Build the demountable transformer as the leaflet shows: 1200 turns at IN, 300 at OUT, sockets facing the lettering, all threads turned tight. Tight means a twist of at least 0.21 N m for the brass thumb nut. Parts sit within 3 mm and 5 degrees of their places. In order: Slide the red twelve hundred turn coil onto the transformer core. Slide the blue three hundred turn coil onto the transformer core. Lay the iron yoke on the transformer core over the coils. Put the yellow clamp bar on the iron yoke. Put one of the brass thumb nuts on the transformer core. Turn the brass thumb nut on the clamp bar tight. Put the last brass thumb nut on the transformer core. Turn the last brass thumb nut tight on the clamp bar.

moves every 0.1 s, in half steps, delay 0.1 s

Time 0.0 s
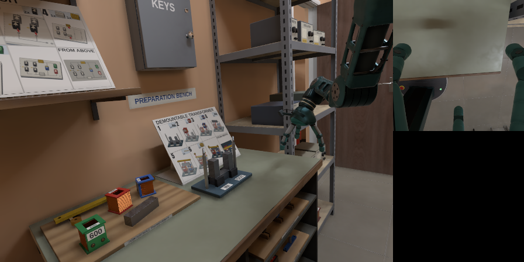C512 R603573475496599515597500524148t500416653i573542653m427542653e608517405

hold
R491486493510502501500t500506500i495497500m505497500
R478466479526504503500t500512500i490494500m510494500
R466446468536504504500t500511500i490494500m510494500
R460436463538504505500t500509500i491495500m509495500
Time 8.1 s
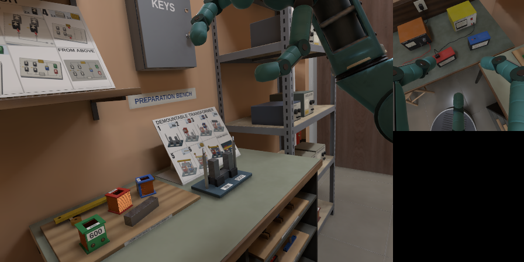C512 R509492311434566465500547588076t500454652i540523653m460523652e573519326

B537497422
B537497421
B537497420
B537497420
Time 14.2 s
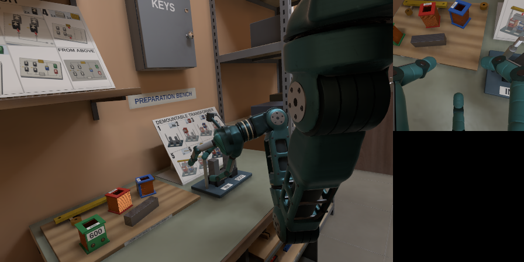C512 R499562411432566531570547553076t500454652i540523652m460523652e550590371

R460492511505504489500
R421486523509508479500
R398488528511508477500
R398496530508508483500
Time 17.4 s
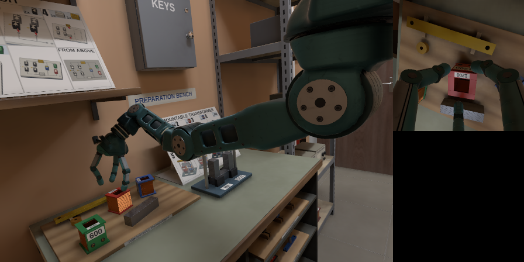C512 R419571424473596490581528551063t500479653i525514655m439535653e493538392

Ri490494498m495503500
hold
hold
R500518500
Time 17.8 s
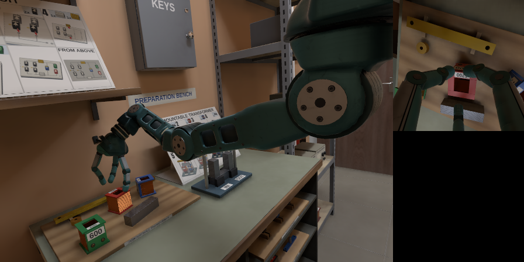C512 R419571424473596490581528551056t500484653i514508653m434538653e493538392

R502536500
R502544500
R500540502
R500532500
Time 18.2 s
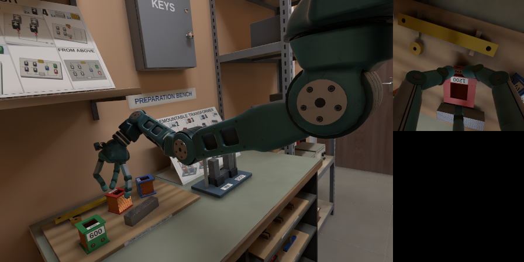C512 R419577424473596490581528551055t500484653i514508652m433538653e493540392

R500524500
R502518500
R502512498
R502506498
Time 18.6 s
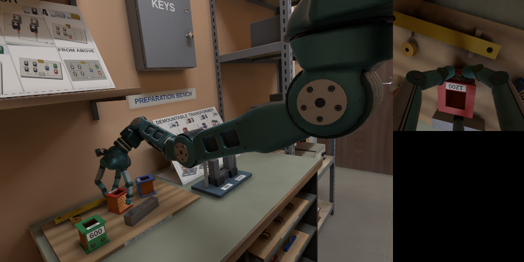C512 R419583424473596490581528551055t500484653i514508652m433538653e494542391

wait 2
Rt500503500i498499500m502499500
Rt500505500i496498500m504498500
Rt500505500i496497500m504498500
Rt500506500i495497500m504498500
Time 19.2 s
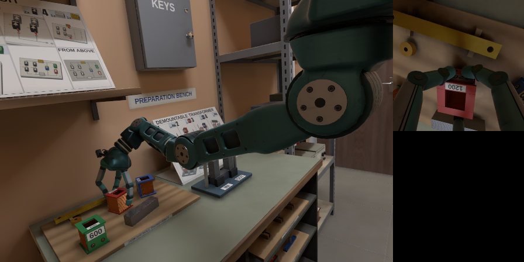C512 R419584424473596490581528551052t500486653i512507653m435537653e494543391

Rt500506500i495497500m504498500
Rt500506499i495497500m504498500
Rt500505499i495497500m504498500
Rt500503499i498499499m501500500
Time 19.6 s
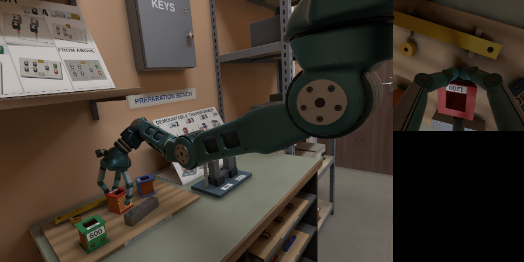C512 R419584424473596490581528551041t500492654i507504653m440535652e494543391

Rt500511494i487493491m514492501
Rt500520488i477487482m527484500
Rt500521486i476486480m530483499
Rt500519488i478487483m527485500
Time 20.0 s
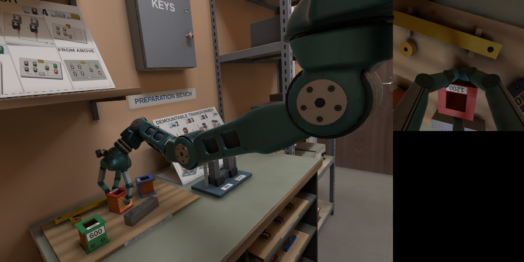C512 R419584424473596490581528551037t500493653i505503652m442534653e494543391

Rt500521487i476486481m530483499
Rt500523485i473485477m534480497
Rt500525483i471483474m538478496
hold
R498492502
R498482502
R500464500
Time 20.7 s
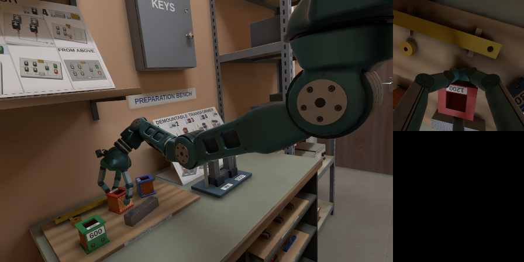C512 R419584424473596490582528551035t500494652i505503652m443533653e494543391

R502454498
R502462498
hold
hold
